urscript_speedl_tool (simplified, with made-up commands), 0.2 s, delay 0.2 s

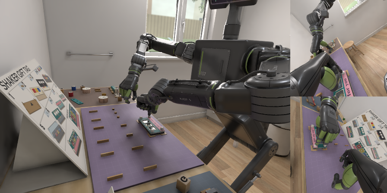R -57 286 782, -1 100 0, -36 0 -93, 26, tips 17 18 107, 17 75 108, 6 44 74, -10 40 66, -22 39 59. L 31 302 693, -5 95 30, 37 30 -88, 0, tips 21 -44 80, 18 -47 124, 6 -43 75, -10 -40 67, -22 -39 60. Base. Camera 345, 1 31 95, 100 -5 0

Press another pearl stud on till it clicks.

right: speedl(in_tool([0.001, -0.001, 0.000, 0.00, 0.00, 0.00]), a=5)
right: rq_move(187)
right: set_thumb([0.000, 0.000, 0.000])
right: set_index([0.000, 0.000, 0.000])
right: set_middle([0.000, 0.000, 0.000])
right: set_ring([0.000, 0.000, 0.000])
right: set_little([0.000, 0.000, 0.000])
left: speedl(in_tool([-0.071, 0.000, -0.020, 0.00, 0.00, 0.00]), a=5)
left: rq_move(255)
left: set_thumb([0.000, 0.000, 0.000])
left: set_index([-0.005, -0.002, -0.001])
left: set_middle([0.000, 0.000, 0.000])
left: set_ring([0.000, 0.000, 0.000])
left: set_little([0.000, 0.000, 0.000])
set_base([0.000, 0.000, 0.00])
